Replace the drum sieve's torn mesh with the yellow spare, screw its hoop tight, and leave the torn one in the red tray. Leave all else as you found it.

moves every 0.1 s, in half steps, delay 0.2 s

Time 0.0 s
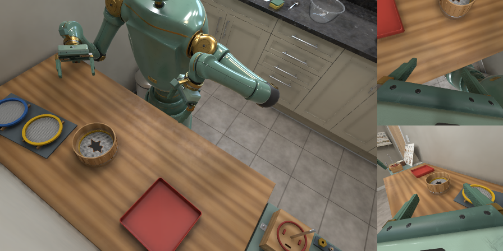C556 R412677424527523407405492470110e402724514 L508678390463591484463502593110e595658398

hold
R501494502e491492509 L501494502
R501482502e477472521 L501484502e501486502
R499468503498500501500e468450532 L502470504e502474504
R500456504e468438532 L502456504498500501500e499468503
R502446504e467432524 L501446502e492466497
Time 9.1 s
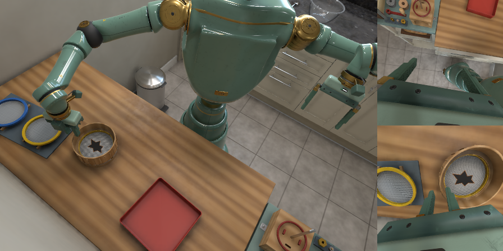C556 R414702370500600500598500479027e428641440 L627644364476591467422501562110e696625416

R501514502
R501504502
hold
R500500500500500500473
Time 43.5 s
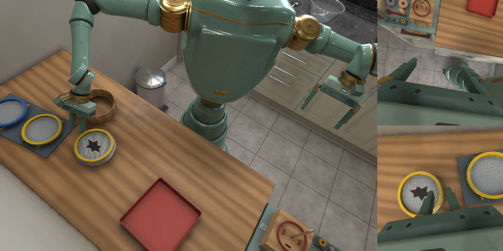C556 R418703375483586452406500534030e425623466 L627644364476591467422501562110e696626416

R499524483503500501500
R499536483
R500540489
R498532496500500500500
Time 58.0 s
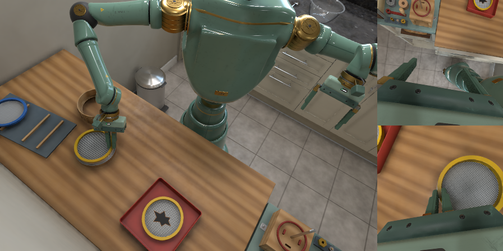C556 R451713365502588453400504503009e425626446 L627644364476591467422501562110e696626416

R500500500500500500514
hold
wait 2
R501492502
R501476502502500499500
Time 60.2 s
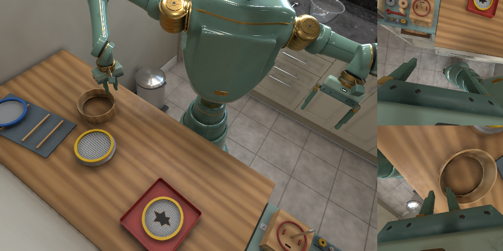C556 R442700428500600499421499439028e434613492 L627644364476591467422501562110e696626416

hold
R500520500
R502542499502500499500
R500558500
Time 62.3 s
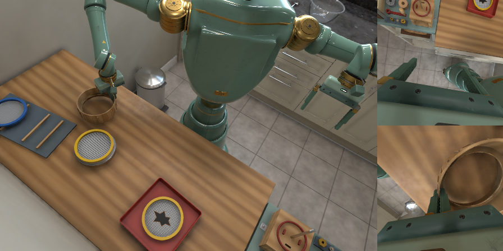C556 R442711427500600500421501439003e431616486 L627644364476591467422501562110e696626416

R485480447500458500500
R480496430500446500500
R479498424500440500500
R479498424500440500500
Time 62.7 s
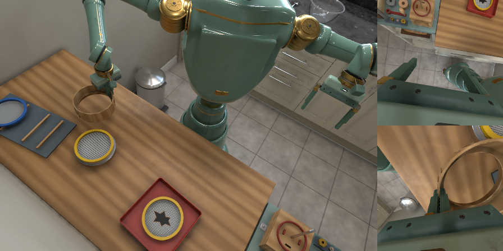C556 R439702420500600500437501422003e429614481 L627644364476591467422502562110e696626416

R479498424498440501500
R479498424498438501500
R479498424499438503500
R480498426498440501500
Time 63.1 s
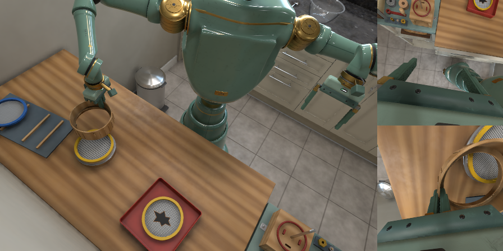C556 R435702405501600501473501404003e426617470 L627644364476591467422502562110e696626416

R480498432498446501500
R485498447498458501500
R491498467498472501500
R495498485498486501500
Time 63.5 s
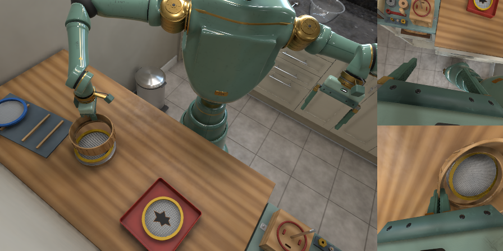C556 R430702389501600501517501402003e424622456 L627644364476591467422502562110e696626416

hold
hold
hold
hold
R497500499
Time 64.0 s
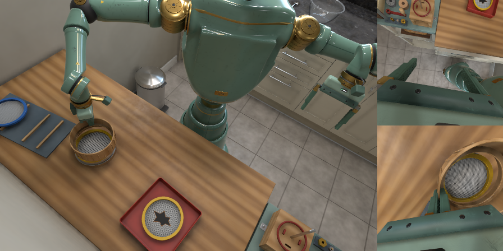C556 R428702385500600500530500405003e424624452 L627644364476591467422501562110e696626416

R495502498
R494504496502500499500
R496506495503500501500
R497508497
R500510500501500502500
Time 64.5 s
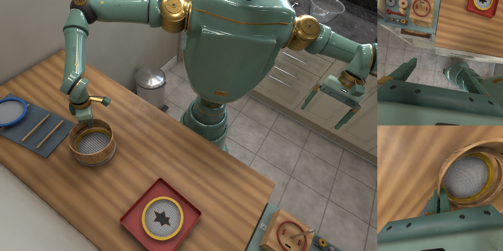C556 R427703384500600501530501405003e424624451 L627644364476591467422501562110e696626416

R501510502
R500510500
R500510500
R500510500
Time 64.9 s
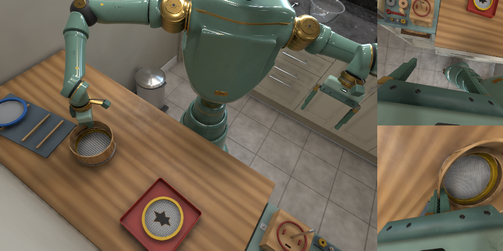C556 R427705384499600502530502405003e424625450 L627644364476591467422501562110e696626416

R500510500
R500510500
R500510500
R501508502
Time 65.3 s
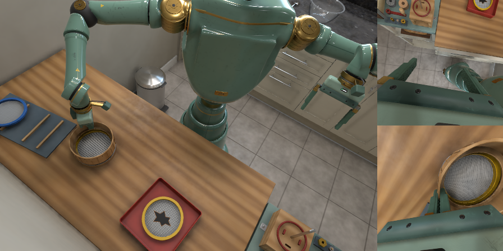C556 R427708384499600502530502405003e424626449 L627644364476591467422501562110e696626416

hold
hold
R503508503502506499500
R509510505499514498500
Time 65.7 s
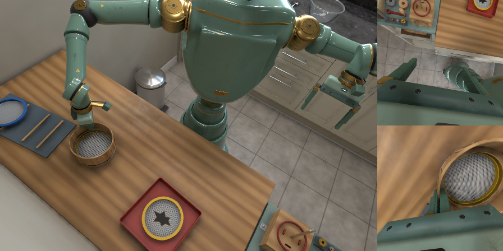C556 R427709384499600501530501405003e424626449 L627644364476591467422501562110e696626416

R520512506499532498500
R534514507499550498500
R547514501499570498500
R557516494499586498500
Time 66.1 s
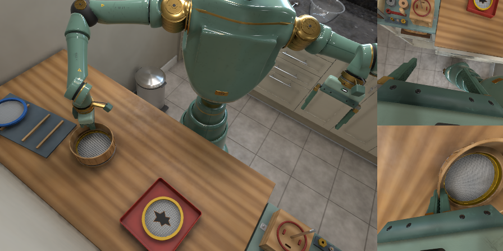C556 R429709384500600500517500402003e424626450 L627644364476591467422501562110e696626416

R561514484499592498500e503510472
R558514474499594498500e506512460
R551514462499594498500
R544514456497592499500
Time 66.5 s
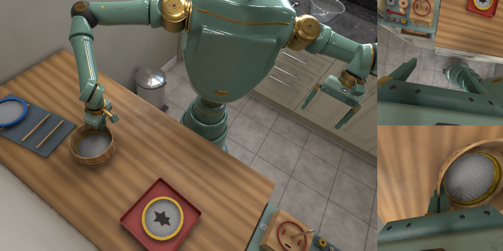C556 R441709383499600500459500409003e425627447 L627644365476591467422501562110e696626416

R536514449497592499500
R527514442497592497500
R516512438497594499500
R505512438496592500500
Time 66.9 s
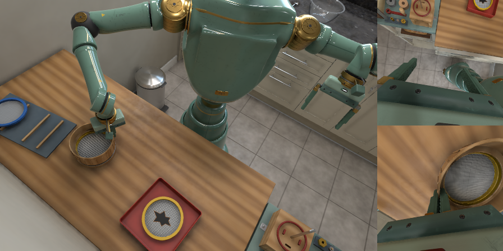C556 R450709374499600501409500458003e427630436 L627644365476591467422501562110e696625417

R495512441496592500500
R484512441498594501500
R474512446498594501500
R465512452498594501500e518512468
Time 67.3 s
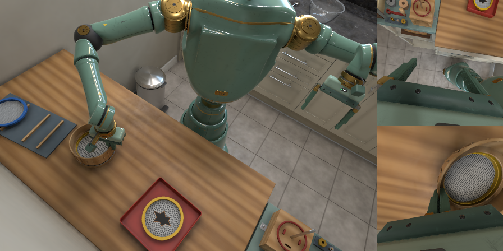C556 R451710360500600501404500526003e431635426 L627644364476591467422502562110e696625417

R456510461498594501500
R450510468498594501500
R444512477500594500500
R440512488500594500500
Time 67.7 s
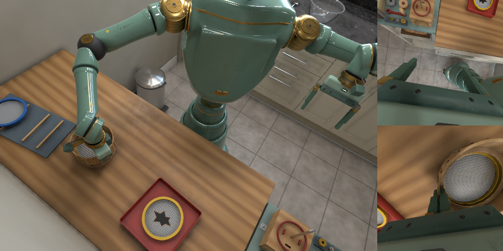C556 R444710350500600501444500583003e435637418 L627644364476591467422502562110e696626416

R439512501500594500500
R440512512500594500500
R442512522502596499500
R445512534502596499500
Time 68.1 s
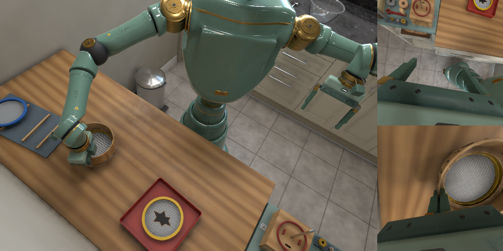C556 R431710346500600500511500599003e437639416 L627644364476591467422501562110e696626416

R452512544502596499500
R459512551502594499500
R469514558502594499500
R477514561504592498500
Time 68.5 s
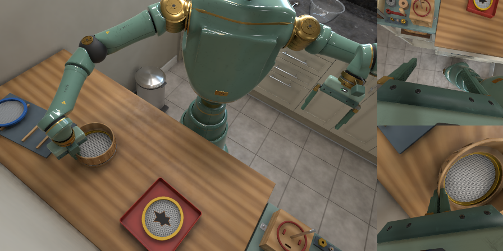C556 R418710353500600499579500562003e433639423 L627644364476591467422501562110e696626416

R486512557504582498500
R494510549504568498500
R499508536504548498500
R500506524504532498500
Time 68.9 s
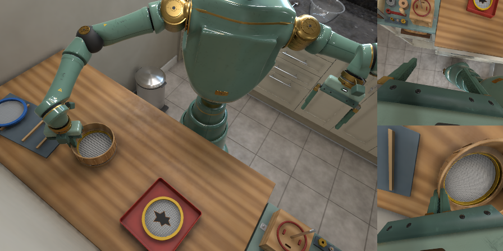C556 R414710364500600498600500508003e429638432 L627644365476591467422501562110e696626417

R500504515
R501500506
hold
hold
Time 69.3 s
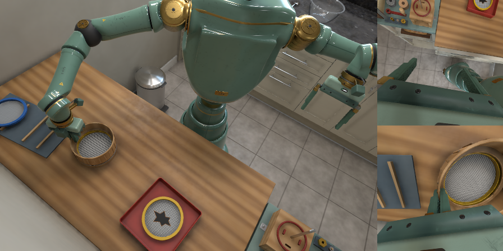C556 R414710369500600499598500482003e428637438 L627644364476591467422501562110e696626416

R501500502502502499500
hold
hold
R499502503502500499524
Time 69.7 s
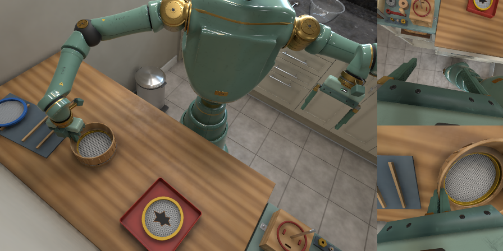C556 R414710369500600499598500482003e428636437 L627644364476591467422501562110e696626416

hold
hold
hold
hold
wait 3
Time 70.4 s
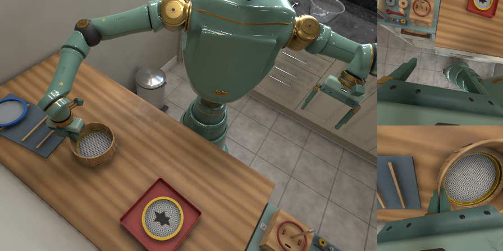C556 R414710369500600499598500482015e428636438 L627644364476591467422501562110e696626416

R502498499500498500500
R501494488500482500500
R500492476500462500500
R504494456500436500500
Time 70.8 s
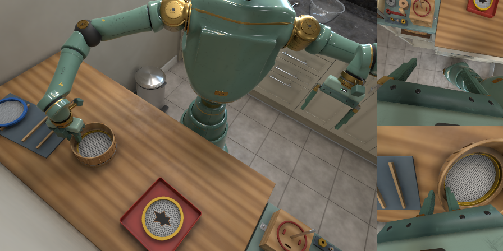C556 R414710369500600500599500484027e428637437 L627644364476591467422501562110e696626416

R511498442500412500500
R523498439498400501500
R533498441498398501500
R543498450499398503500
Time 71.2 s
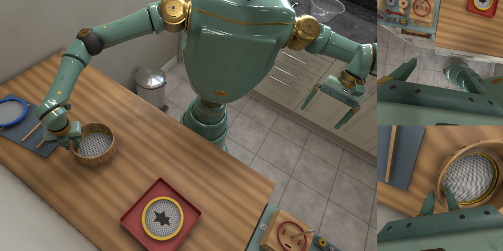C556 R415709359501600500593499536027e431639428 L627644364476591467422502562110e696626416

R552498459499398503500
R559498469498398501500
R562498481498398501500
R566498495498398501500
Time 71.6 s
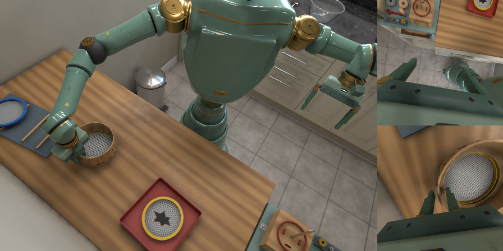C556 R427709347500600500533500594027e436639417 L627644364476591467422502562110e696626416

R564500506500398500500
R561500519500400500500
R557500529500400500500
R552500542500398500500
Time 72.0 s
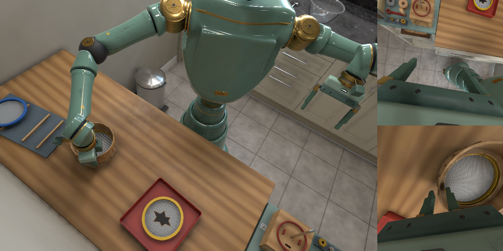C556 R439709347500600500467500594027e436638417 L627644364476591467422501562110e696626416

R543500551500398500500
R531500559500400500500
R520500563502398499500
R506502567502398499500
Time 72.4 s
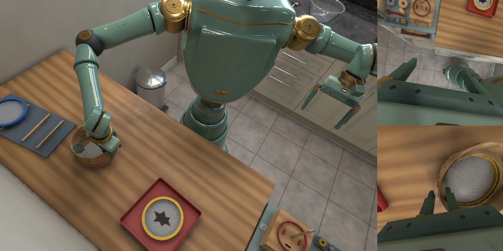C556 R450709357499600500411500545027e432636423 L627644364476591467422501562110e696626416

R494502569502398499500
R481500565502400499500
R471500561502400499500
R458500554502398499500
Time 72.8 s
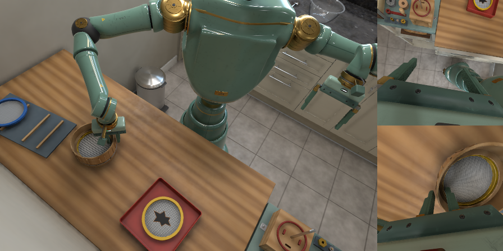C556 R451709371500600500404500471027e428632434 L627644364476591467422501562110e696626416

R451500546502398499500
R443500534500398500500
R439500525500400500500
R443502515501412502500
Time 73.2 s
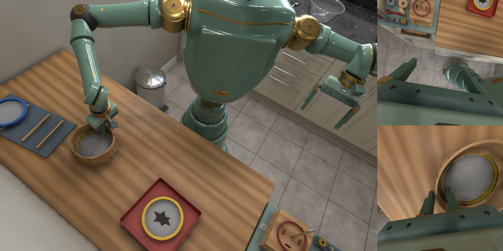C556 R442709382500600500452500412027e425627445 L627644364476591467422501562110e696626416

R451504504501426502500
R466504498502446499500
R479502496500466500473
R490502498500484500500
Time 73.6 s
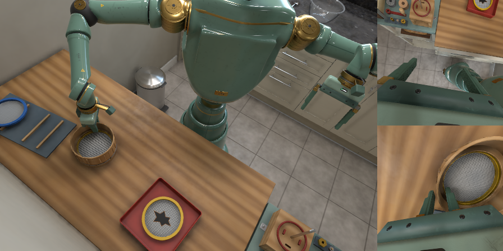C556 R430710385500600500514500401027e424626450 L627644364476591467422501562110e696626416

R496500502
hold
hold
hold
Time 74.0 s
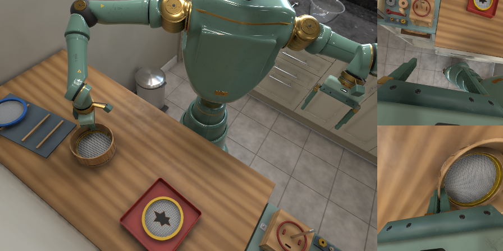C556 R429710384500600500522500402004e424626450 L627644364476591467422501562110e696626416

R504504500500506500500
R509510500500514500500
R521512502500532500500
R533514500500550500500
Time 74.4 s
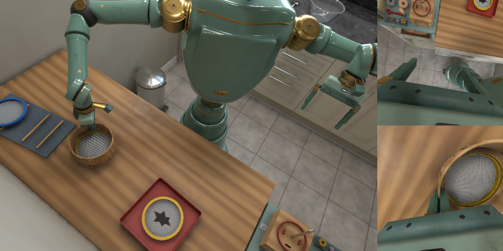C556 R429710385500600500519500402004e424626450 L627644364476591467422501562110e696626416

R546514495500570500500
R554514489500584500500
R556514477500590500500e504510465
R554514469500592500500
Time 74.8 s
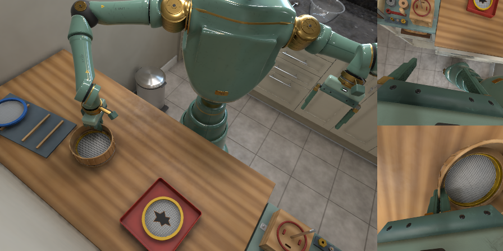C556 R437710384500600500476500403004e425626449 L627644365476591467422501562110e696626416

R545514460498592501500
R540514453500594500500
R532514448500592500500
R523512444498592501500
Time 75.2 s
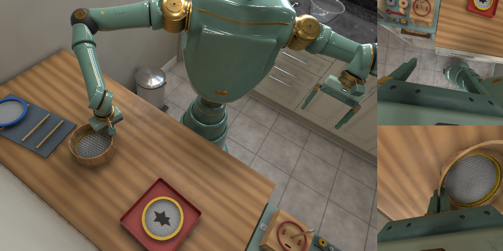C556 R448711377500600500420500441004e426629441 L627644365476591467422502562110e696626416

R513512441497592499500
R504512441499594498500
R493512442499594498500
R483512444497592499500
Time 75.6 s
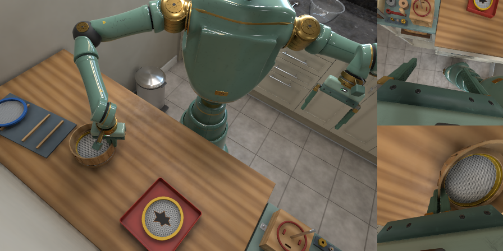C556 R452711364500600501400500506004e429633430 L627644364476591467422502562110e696626416

R474510448499592498500
R466510454500592500500
R456510461500594500500
R451510469500592500500
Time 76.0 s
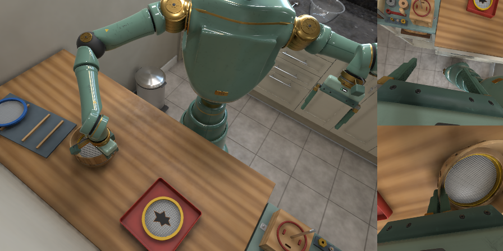C556 R445711351500600501434500575004e434638419 L627644365476591467422502562110e696626416

R444510479500592500500
R442510489500592500500
R439510501500594500500
R439512510500594500500
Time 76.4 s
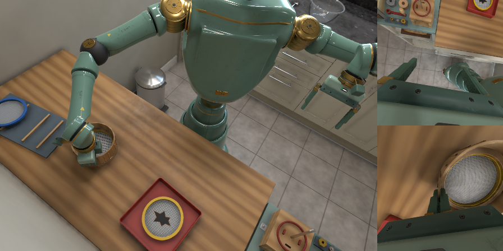C556 R435711347500600500488500599004e437639416 L627644365476591467422502562110e696626416

R442516522500592500500
R444520532502592499500
R450526540502592499500
R457532546502590499500
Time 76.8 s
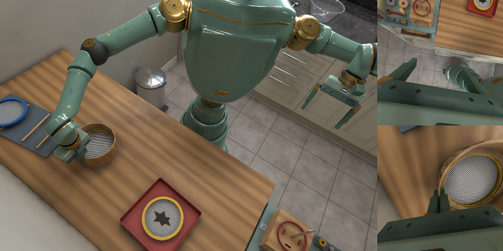C556 R423711349500600500555500584004e436640417 L627644365476591467422501562110e696626416

R465534549502582499500
R473534547502570499500
R481534541502556499500
R489534540504546498500
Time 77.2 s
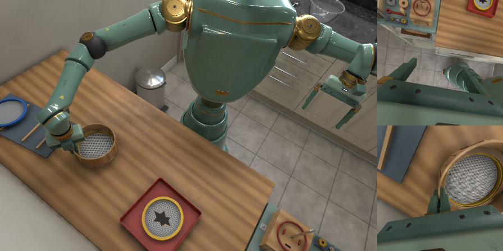C556 R416711358500600499594501535004e433640425 L628644365476591467422501562110e696626417

R494536536504538498500
R496536530504530498500
R499536527504524498500
R499536522504516498500
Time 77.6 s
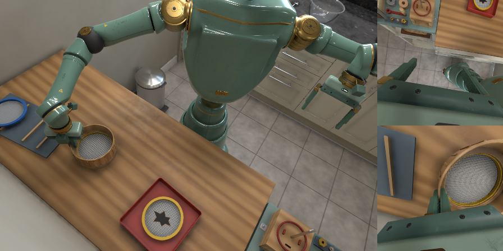C556 R414711363500600499600501503004e430640431 L628644365476591467422501562110e696626417

R501536517504508498500
R501536513504504498500
hold
hold
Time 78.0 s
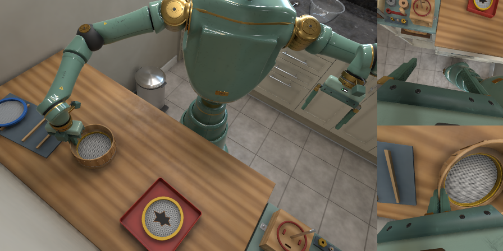C556 R414711366499600499600500493004e429639434 L628644365476591467422501562110e696626416

R500526511504500498500
R500516511504498498500
R500506511
R501498508504498498500
R501496502502492499500
R500496491502484499500
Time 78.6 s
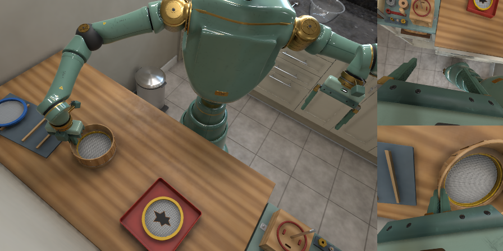C556 R414711366500600499600500493004e429638435 L627644364476591467422501562110e696626416

R504498479500468500500
R508498468499454498500
R509498465499450498500
R508496470500454500500
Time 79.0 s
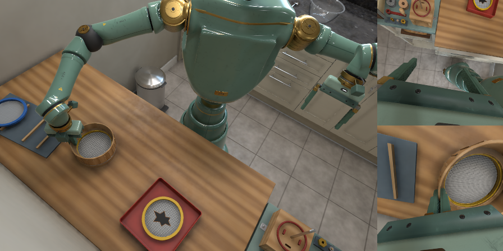C556 R413711364499600500600501507004e430639432 L627644364476591467422502562110e696626416

R506498484500472500500
R504498494499490498524
hold
hold
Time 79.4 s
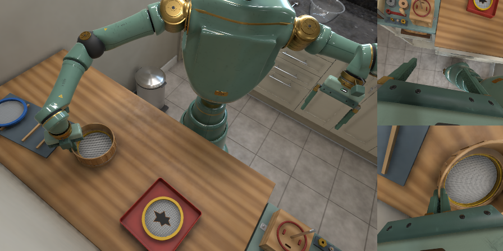C556 R415711358499600500592501538004e432640426 L627644364476591467422502562110e696626416

hold
R501496502
R501480502
R501458502
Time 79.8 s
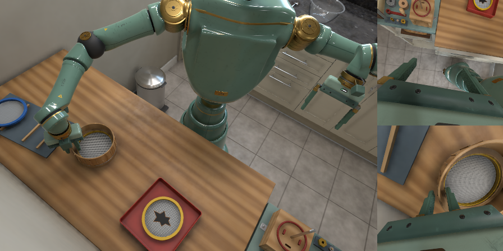C556 R415711358500600500592500539028e432640426 L627644364476591467422501562110e696626416

R502428504499498503500
R506406508496492506540
R514406522491480515540
R525420535487466524540
